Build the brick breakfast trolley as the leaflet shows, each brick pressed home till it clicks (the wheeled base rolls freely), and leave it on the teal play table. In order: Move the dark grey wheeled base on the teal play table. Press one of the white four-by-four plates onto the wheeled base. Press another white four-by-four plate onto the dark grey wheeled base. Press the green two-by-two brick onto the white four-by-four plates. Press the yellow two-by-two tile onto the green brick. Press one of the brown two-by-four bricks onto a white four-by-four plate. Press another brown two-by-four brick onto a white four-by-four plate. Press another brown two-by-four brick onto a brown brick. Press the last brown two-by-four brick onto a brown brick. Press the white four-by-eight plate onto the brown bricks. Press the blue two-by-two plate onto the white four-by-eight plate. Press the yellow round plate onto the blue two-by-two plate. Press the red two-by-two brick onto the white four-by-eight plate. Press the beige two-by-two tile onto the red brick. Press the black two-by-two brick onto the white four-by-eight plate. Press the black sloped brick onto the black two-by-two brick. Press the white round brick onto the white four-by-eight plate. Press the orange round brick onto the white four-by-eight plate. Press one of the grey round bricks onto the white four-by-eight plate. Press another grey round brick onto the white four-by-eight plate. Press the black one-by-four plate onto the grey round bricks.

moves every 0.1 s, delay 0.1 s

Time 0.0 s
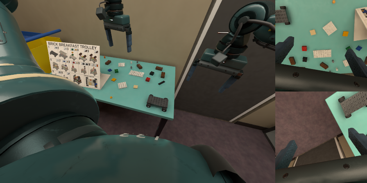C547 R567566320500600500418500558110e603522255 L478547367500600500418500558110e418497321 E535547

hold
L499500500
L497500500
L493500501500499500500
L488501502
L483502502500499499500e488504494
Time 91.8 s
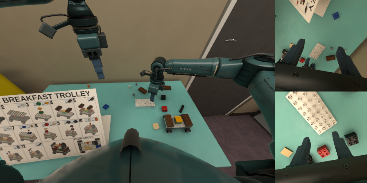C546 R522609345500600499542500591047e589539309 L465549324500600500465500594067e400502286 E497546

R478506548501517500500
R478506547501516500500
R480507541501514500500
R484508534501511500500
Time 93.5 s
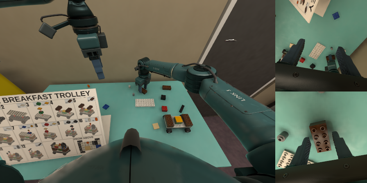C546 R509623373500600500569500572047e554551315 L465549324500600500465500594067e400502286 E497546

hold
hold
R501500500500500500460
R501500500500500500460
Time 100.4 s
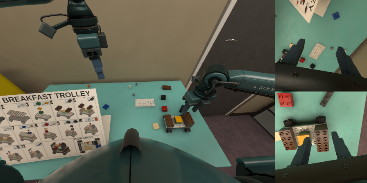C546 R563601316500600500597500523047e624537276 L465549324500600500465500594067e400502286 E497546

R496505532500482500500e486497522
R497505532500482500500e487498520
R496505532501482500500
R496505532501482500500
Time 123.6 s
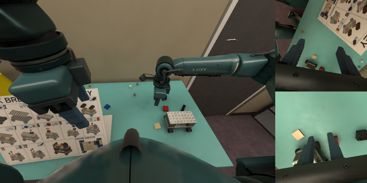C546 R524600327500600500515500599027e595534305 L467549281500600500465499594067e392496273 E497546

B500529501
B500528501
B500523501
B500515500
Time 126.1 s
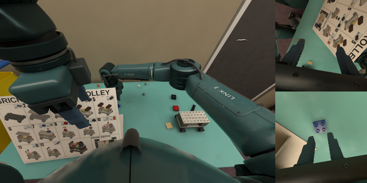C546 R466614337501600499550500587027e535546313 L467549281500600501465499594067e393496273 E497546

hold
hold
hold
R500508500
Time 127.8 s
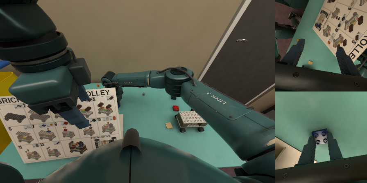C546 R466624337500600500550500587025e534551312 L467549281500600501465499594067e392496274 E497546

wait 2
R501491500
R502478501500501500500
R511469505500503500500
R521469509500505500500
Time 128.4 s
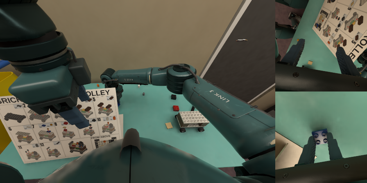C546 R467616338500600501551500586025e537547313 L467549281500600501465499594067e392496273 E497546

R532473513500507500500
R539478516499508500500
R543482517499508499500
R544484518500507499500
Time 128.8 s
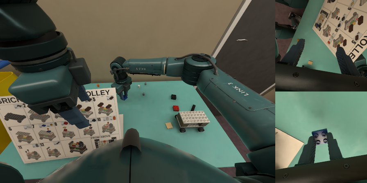C546 R483606344500600500561500580025e552541316 L467549281500600501465499594067e392496273 E497546

R544485517500507500500
R544485517500508500500e535487498
R544485518500508500500
R544485518499507500500
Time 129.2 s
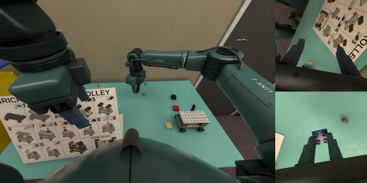C546 R502600352500600501569500572025e567536315 L467549281500600500465500594067e392496273 E497546

R543486517499507499500
R540487516500507499500
R534489514500506500500
R529491512500505500500
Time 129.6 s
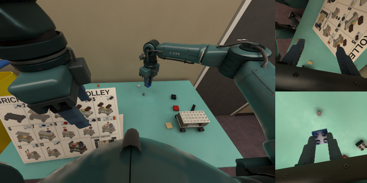C546 R519594359500600500576500565025e578533313 L467549281500600501465499594067e392496273 E497546

R522493509500504500500
R515495506
R508497503500501499500
hold
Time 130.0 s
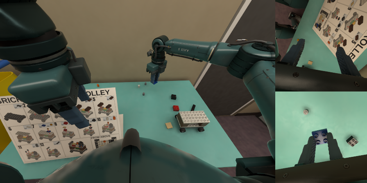C546 R526592361500600500578500562025e581532311 L467549281500600501465499594067e392496273 E497546

hold
hold
B499500497
B497501488
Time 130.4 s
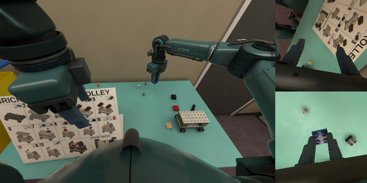C546 R526592361501600500578500562025e581532311 L467549281500600500465499594067e392495273 E497546

B494504474
B490506460
B487508448
B485509438
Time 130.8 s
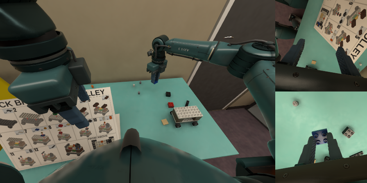C546 R526592361501600500578500562025e581532311 L467549281500600500465500594067e392496273 E497546

B484511431
B482512425
R500500500 B481512424
B482512424
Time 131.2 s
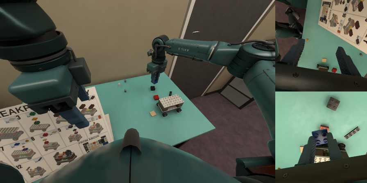C546 R526592362501600500578500562025e581532311 L467549281500600500465500594067e392495273 E497546

B483511428
B484510433
B486509442
B489507452
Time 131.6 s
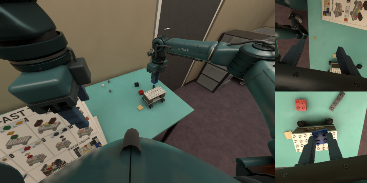C546 R526592362500600500578500562025e581532312 L467549281500600501465499594067e392496274 E497546

B492505464
B495503478
B498502491
hold
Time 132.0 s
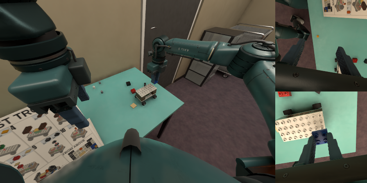C546 R526592362500600500578500562025e581532312 L467549281500600501465499594067e392496274 E497546

hold
hold
hold
hold
R500509498500502500500
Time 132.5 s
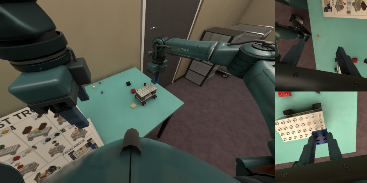C546 R526592362501600500578500562025e581532312 L467549281500600501465499594067e392495273 E497546

R500518495500503500500
R500520496
R499515498
R500509499
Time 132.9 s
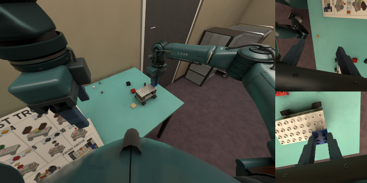C546 R525598360501600500580500560025e582536312 L467549281500600500465499594067e392495273 E497546

R500503500
hold
hold
hold
R500503500
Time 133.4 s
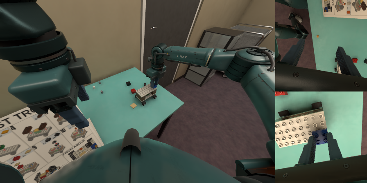C546 R525600360501600500580500560025e582536312 L467549281500600501465499594067e392496273 E497546

R500505500
R500506500
R500506500
R500507500
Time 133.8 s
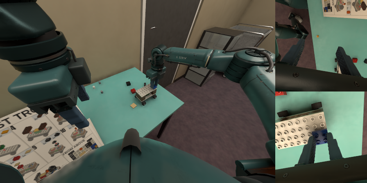C546 R525602360501600500580500560025e582537312 L467549281500600501465499594067e392495273 E497546

R500507500
R500510500
R500512500
R500510500
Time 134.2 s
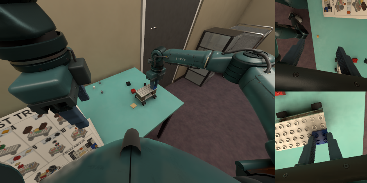C546 R525603361500600500580500560025e582538312 L467549281500600501465499594067e392496274 E497546

hold
hold
hold
hold
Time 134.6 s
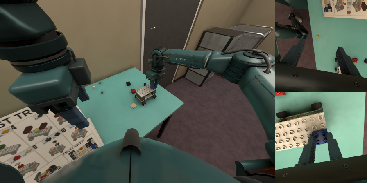C546 R525603361500600500580500560025e582538312 L467549281500600501465499594067e392496274 E497546

R500505500
R500501500500500500510
R500500500500500500505
hold
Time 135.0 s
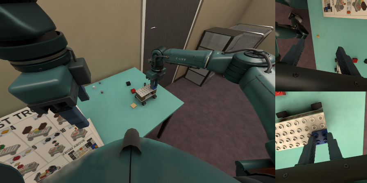C546 R525603360500600500580500560030e582538312 L467549281500600500465500594067e392495273 E497546

hold
hold
hold
R500493500 L504511501500504500460
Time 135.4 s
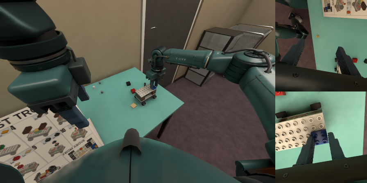C546 R525603360501600500580500560030e582538312 L467549281500600501465499594067e392495273 E497546

R502485498 L508523503500509500460
R508481492 L512535504500513500460
R516482483 L516542505500516500460e517511526
R524487474 L518546505500517500467e520513529
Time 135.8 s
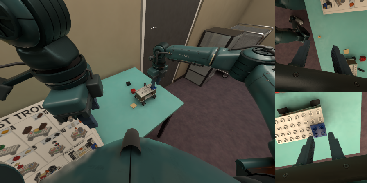C546 R529596357501600500580499560030e587534309 L472562283500600500482500598036e398499282 E497546

R530492467 L517547506500518499500e522518529
R532497464 L517548506500518499500e523520529
R533500464 L517548506500518499500e525522527
R532503465 L518548506501518500500
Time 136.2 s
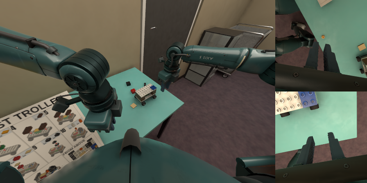C546 R540594344500600501580499560030e600533302 L478580285500600500505500600012e405505292 E497546

R529505467 L518547506501518500500
R525508472 L517546506500518499500
R520510479 L516544506500517499500
R513512486 L514540505501515499500
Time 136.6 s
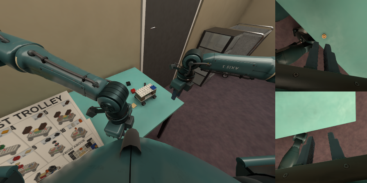C546 R553597330500600501580499560030e615534289 L486603288500600500534500594012e419520304 E497546

R507512493 L511533504501512500500e519518510
R503508497 L506525502500507500500
L503518501
L501509500
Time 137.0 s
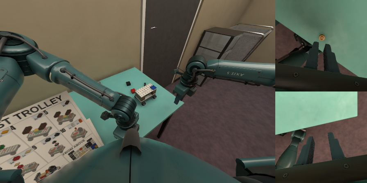C546 R555600328500600500580499560030e617536287 L490614289500600500545500589012e425527307 E497546

L500503500
hold
hold
hold
L499508501
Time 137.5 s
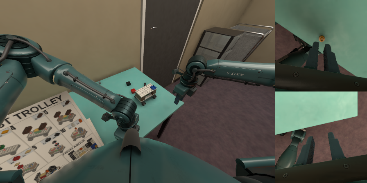C546 R555600328501600500580499560030e617536287 L490615289500600500545500589012e425527307 E497546

L498516501
L499517501
L500514500
L500510500
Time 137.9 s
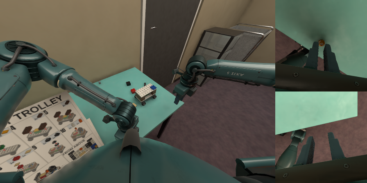C546 R555600328501600500580499560030e617536287 L489621290500600500545500589012e426532308 E497546

L500507500
L500505500
L500505500
hold
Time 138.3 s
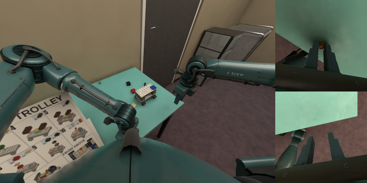C546 R555600328501600500580499560030e617536287 L489624290500600500545500589012e426533308 E497546

hold
L500503500500500500488
hold
hold
hold
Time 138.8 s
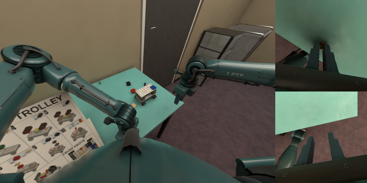C546 R555600328501600500580499560030e617536287 L489623290500600501545500589008e426533308 E497546

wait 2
L500491500
L500477500
L500464500500501500500e493473495
L500458500500502500500e492469493
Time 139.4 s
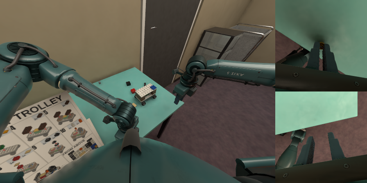C546 R554600328501600500580500560030e617536287 L489619290500600500545500589008e425530307 E497546

L500456500
L501458500500501500500
L501464499500502500500
L500470500
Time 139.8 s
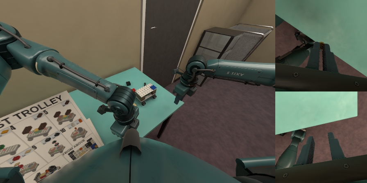C546 R555600328501600500580499560030e617536287 L489599290500600501547499588008e421516303 E497546

L500478500
L500485500
L501492500
L500497500
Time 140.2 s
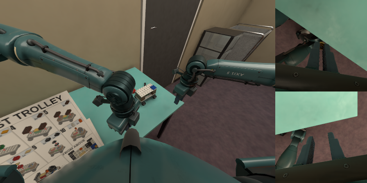C546 R555600328501600500580499560030e617536287 L489590289500600501548499588008e419513302 E497546

hold
hold
B500500499
B502497490
B506491474
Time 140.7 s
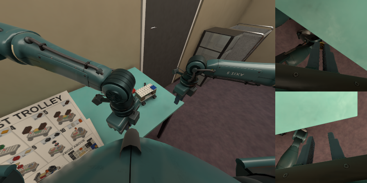C546 R555600328501600500580499560030e617536287 L489590289500600501548499588008e420513302 E497546

B510485456
B512480443
B513478437
B513478436
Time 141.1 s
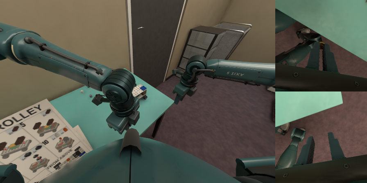C546 R555600328501600500580499560030e619536285 L489590289500600501548499588008e422513304 E497546

B512481442
B510485455
L499500500500501500500 B506491472
L499500500
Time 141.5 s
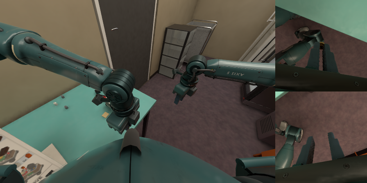C546 R554600328500600500580500560030e617536286 L489590289500600501548500588008e419513302 E497546

hold
hold
hold
hold
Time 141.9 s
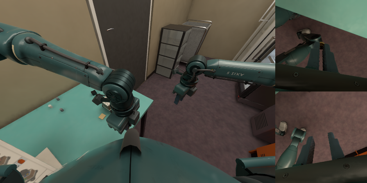C546 R555600328501600500580500560030e617536287 L489590289500600501549499587008e419513302 E497546

hold
L497501512500501500500
L493502526
L490503540500502500500
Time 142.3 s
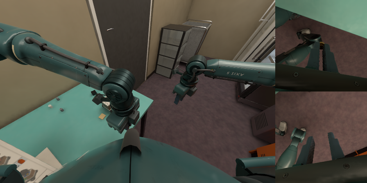C546 R554600328501600500580499560030e617536287 L489590293500600501550500587008e416514302 E497546

L488503548500503500500
L486503553500503500500e489509498
L486504554501503500500e492507499
L486504554501503500500e497508501
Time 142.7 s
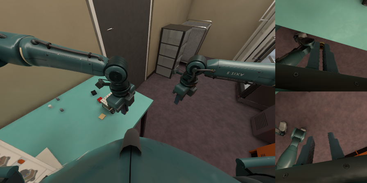C546 R554600328501600500580499560030e617536287 L483591313500600499553500585008e411519301 E497546

L486503554501503500500e499509502
L486503554501503500500e504510504
L487503552501503500500e508510506
L489504545e511509507
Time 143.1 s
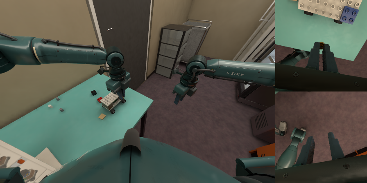C546 R555600328501600500580499560030e617536287 L477592336500600500557500582008e413523302 E497546

L491506538501502500500
L495510524
L498512511
L500509503
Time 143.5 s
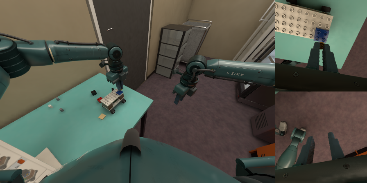C546 R555600328501600500580499560030e617536287 L474596349500600500559500581008e416527304 E497546

hold
hold
L500500500
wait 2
L501502500
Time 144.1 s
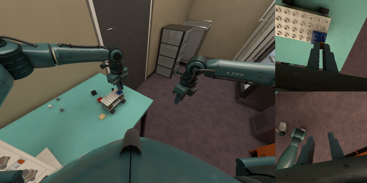C546 R555600328501600500580499560030e617536287 L474598350500600500558500581008e416527305 E497546

L501505500
L501504500
hold
hold
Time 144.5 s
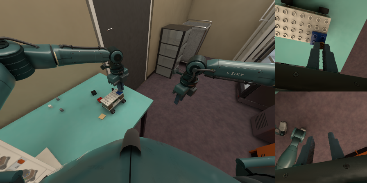C546 R554600328501600500580499560030e617536287 L474599350500600500558500581008e416528305 E497546

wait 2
L500502500
L500503500
L500504500
hold
L500502500
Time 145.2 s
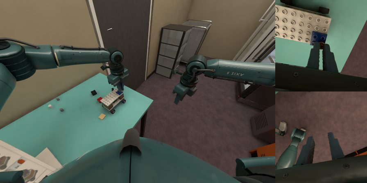C546 R554600328501600500580499560030e617536287 L474600350500600500558500581008e416529305 E497546

hold
hold
L500504500
L500506500
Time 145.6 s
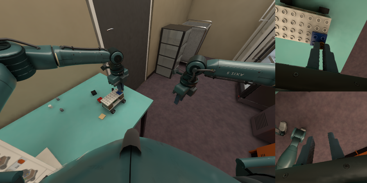C546 R554600328501600500580499560030e617536287 L474600350500600500558499581008e416529305 E497546

hold
hold
hold
L500502500
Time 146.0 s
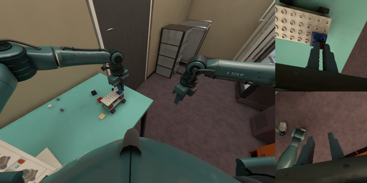C546 R554600328501600500580499560030e617536287 L474601350500600500558499581008e416529305 E497546

L500500500500501500510
L500500500500501500505
L500500500500500500500
hold
